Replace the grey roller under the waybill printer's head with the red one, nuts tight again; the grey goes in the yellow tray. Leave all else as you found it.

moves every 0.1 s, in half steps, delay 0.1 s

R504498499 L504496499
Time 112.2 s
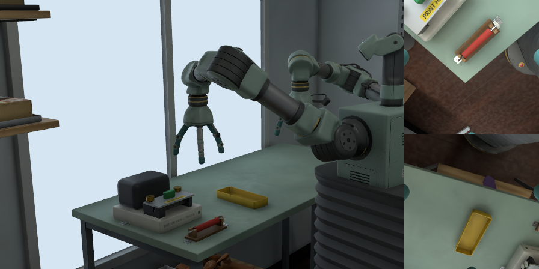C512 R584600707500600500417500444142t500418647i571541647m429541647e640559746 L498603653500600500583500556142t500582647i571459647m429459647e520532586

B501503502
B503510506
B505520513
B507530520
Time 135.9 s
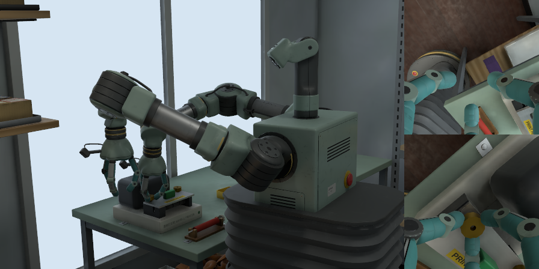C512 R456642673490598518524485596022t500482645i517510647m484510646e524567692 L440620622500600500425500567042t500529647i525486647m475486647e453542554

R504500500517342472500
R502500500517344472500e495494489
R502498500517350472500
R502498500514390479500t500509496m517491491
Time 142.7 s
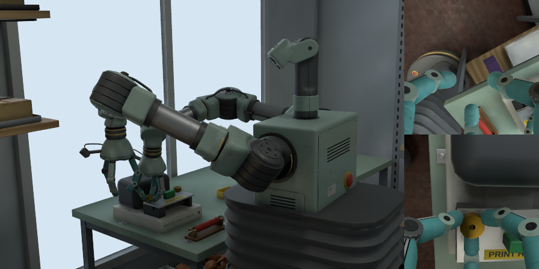C512 R456642673490598518590501544023t500481646i518510646m484509645e524570694 L440620622500600500425500567042t500529647i525486647m475486647e453542554

R502498500515356473500i490491494
R502498500515356473500t500509496i488490493m511494495
R502498500511356473500t500507497
R502498502505356472500t500509496i487490492m513493494
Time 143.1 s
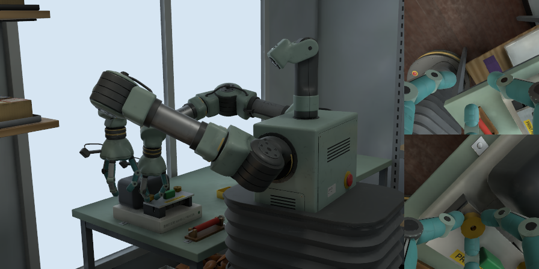C512 R456642673490598518533486593022t500482645i518510646m484510646e524567692 L440620622500600500425500567042t500529647i525486647m475486647e453542554

R502498502499358474500t500507497i488491493m511493494
R502498504491362473500m512493494
R502498504486364477500m513493494
R502498504482366478500t500510496i487490493m515493493
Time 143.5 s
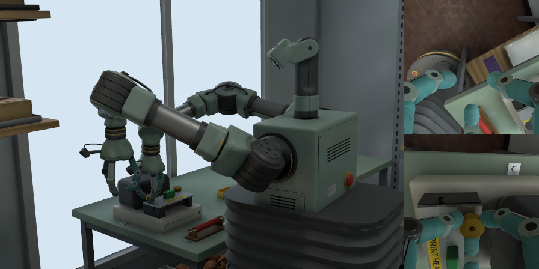C512 R456642673494599510458488590022t500481645i517510645m483509646e524565692 L440620622500600500425500567042t500529647i525486647m475486647e453542554

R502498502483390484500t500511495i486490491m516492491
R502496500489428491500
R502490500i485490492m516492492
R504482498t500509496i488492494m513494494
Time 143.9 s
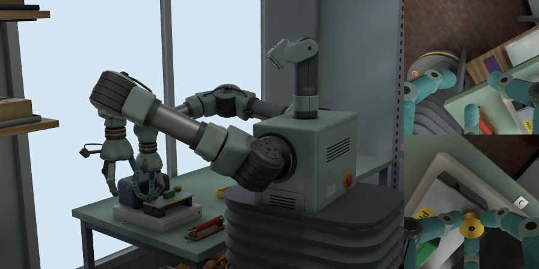C512 R456642673500600500415500553022t500481645i517509645m484509646e523567691 L440620622500600500425500567042t500529647i525486647m475486647e453542554

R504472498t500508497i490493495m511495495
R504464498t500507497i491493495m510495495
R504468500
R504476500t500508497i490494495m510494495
